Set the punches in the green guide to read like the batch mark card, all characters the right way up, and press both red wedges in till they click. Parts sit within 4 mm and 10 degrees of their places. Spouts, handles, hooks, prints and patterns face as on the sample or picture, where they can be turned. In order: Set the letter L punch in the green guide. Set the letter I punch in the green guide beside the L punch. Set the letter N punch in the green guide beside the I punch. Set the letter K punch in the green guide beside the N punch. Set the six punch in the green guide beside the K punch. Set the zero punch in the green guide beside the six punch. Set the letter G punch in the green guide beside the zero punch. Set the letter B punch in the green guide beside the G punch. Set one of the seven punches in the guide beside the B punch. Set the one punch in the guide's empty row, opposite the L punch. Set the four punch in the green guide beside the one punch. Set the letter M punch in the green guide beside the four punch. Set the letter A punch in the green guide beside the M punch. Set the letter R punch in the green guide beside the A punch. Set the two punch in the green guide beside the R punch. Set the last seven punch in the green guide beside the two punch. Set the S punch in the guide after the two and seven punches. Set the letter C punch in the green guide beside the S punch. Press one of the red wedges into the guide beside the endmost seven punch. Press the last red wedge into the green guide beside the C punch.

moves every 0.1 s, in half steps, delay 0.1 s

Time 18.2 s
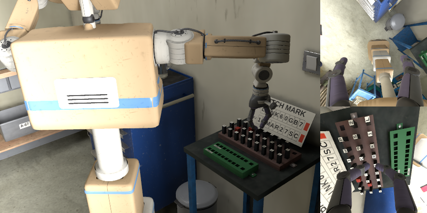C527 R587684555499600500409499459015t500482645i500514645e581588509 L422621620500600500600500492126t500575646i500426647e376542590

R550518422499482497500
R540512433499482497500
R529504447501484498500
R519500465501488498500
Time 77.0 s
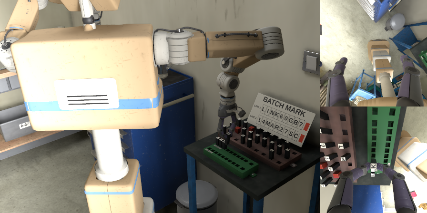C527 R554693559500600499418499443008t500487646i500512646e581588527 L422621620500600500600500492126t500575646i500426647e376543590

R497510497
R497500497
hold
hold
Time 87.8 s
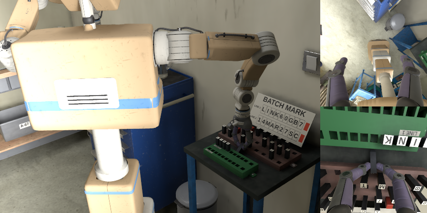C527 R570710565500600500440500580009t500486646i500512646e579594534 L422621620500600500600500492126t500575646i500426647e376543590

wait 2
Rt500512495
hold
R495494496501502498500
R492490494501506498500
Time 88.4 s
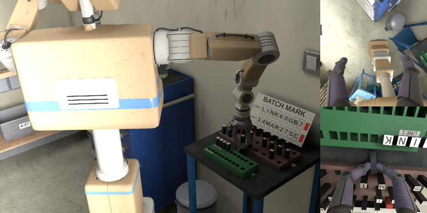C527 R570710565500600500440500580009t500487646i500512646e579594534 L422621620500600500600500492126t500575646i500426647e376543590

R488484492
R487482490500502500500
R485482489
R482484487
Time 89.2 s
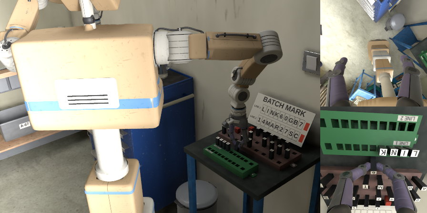C527 R565705561500600500442500582009t500487646i500512646e580592529 L422621620500600500600500492126t500575646i500426647e376543590

R489498490
hold
hold
hold
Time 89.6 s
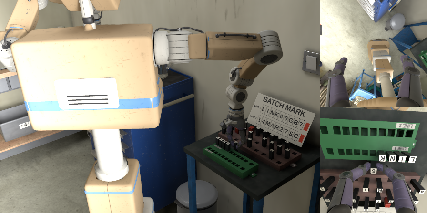C527 R563705560500600500442500582009t500487646i500512646e580592529 L422621620500600500600500492126t500575646i500426647e376543590

R498478499
R501460498
R500454491
R497456483
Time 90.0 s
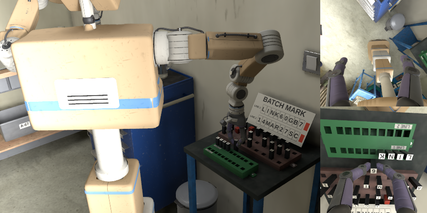C527 R563702560500600500442500582009t500487646i500512646e581591526 L422621620500600500600500492126t500575646i500426647e376543590

R495472469
R495488454
R496496447
R496498452
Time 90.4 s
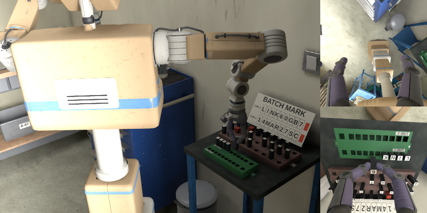C527 R563696553500600500442500582009t500487646i500512646e581588517 L422621620500600500600500492126t500575646i500426647e376543590

R496502470
R497504483
R496502494
hold
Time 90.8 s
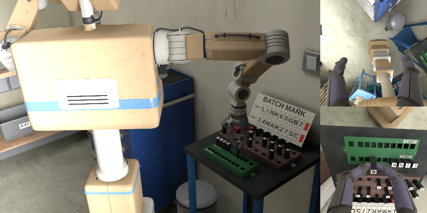C527 R562697546500600500442500582009t500487646i500512646e581587512 L422621620500600500600500492126t500575646i500426647e376543590

hold
hold
hold
R498500499517500477500
R496502498530500459500
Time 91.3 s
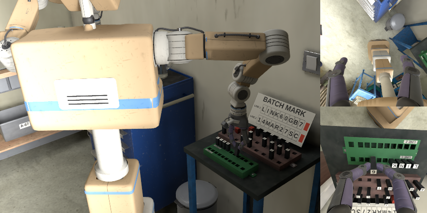C527 R562697546500600500442500582009t500487646i500512646e581587513 L422621620500600500600500492126t500575646i500426647e376543590

R495502496523502469500
R497508497
R499520497
R499528497
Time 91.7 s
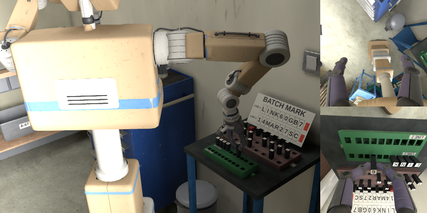C527 R563699546520597514443500582009t500487646i500512646e581588513 L422621620500600500600500492126t500575646i500426647e376543590

R497524497
R497520497
R497510497
hold
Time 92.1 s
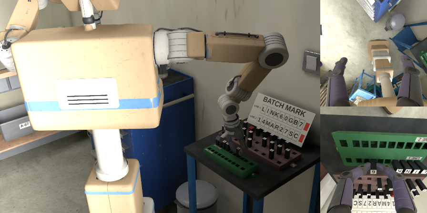C527 R563705546520597514443500582009t500487646i500512646e581591518 L422621620500600500600500492126t500575646i500426647e376543590

hold
hold
hold
R499498497t500506498i500491497
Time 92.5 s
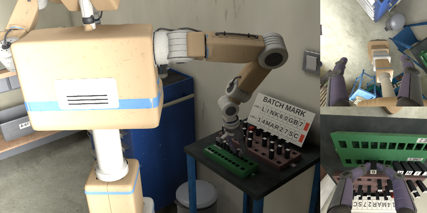C527 R563706546520597514443500582009t500487646i500512646e581592518 L422621620500600500600500492126t500575646i500426647e376543590

R499500497t500499500i500499500
R498498499495500506500t500498500i500502500
R502496501490498513500t500496500i500504500
R504496502489488515500t500493500i500509500
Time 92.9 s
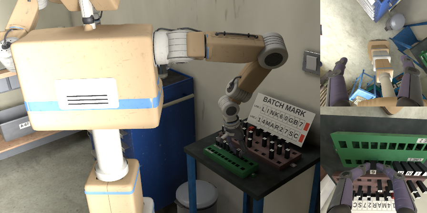C527 R563706546518598513443500582012t500485646i500513647e581591518 L422621620500600500600500492126t500575646i500426647e376543590

R502494501489476515500t500493500
R500494500490458511500t500497500
R500496500493440506500i500502500
R498496499495430502500
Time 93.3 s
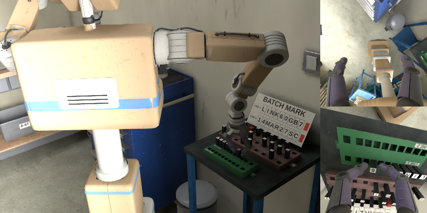C527 R564705547506600507428500570026t500478646i500521647e581590516 L422621620500600500600500492126t500575646i500426647e376543590

R499496497497428501500
R499498497497426501500
R499498497496424500500
R498496499494426499500
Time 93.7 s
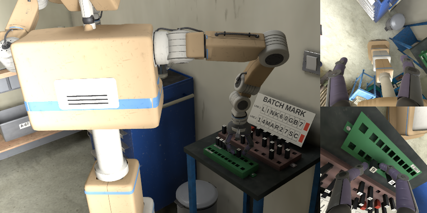C527 R564705547501600506403500522026t500479646i500521647e581589516 L422621620500600500600500492126t500575646i500426647e376543590

R497496501496428500500
R496498498496428498500
R496498498496432498500
R498496499496450498500
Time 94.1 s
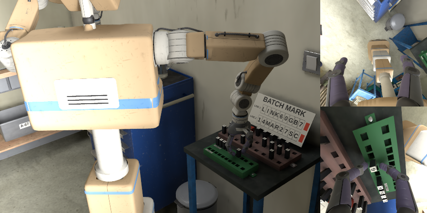C527 R564705547499600502406500467026t500479646i500521647e581590517 L422621620500600500600500492126t500575646i500426647e376543590

R499496497498468499500
R499498497501484498500
hold
R496496498500500500500
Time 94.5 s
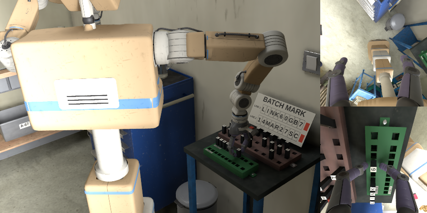C527 R564705547500600501418500443026t500479646i500521647e581590518 L422621620500600500600500492126t500575646i500426647e376543590

R496496498
Rt500505500i500495500
hold
Rt500505500i500495500
Rt500505500i500495500
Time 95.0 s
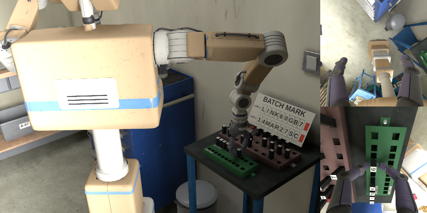C527 R564705547500600500418500442020t500482646i500518647e581590518 L422621620500600500600500492126t500575646i500426647e376543590

Rt500505500i500495500
Rt500505500i500495500
Rt500501499i500498499
Rt500513494i500480491
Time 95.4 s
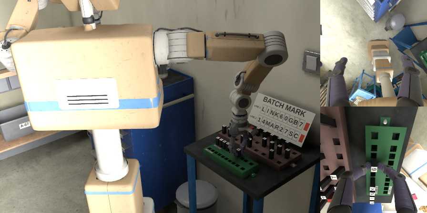C527 R564705547500600500418500443011t500486647i500514647e581590518 L422621620500600500600500492126t500575646i500426647e376543590

Rt500525486i500464478
Rt500532479i500455466
Ri500456468
Rt500531480i500456467
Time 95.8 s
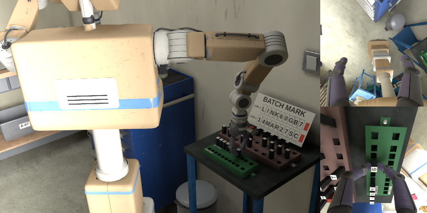C527 R564705547500600500418500443007t500488645i500512646e581590518 L422621620500600500600500492126t500575646i500426647e376543590

hold
Rt500530481
R498494499
R499478497
R496462498
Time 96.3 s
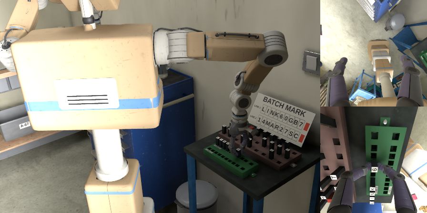C527 R564705547500600500418500443007t500489645i500512646e581590518 L422621620500600500600500492126t500575646i500426647e376543590

R493448506
R487442514
R476462528
R469488539498500499500
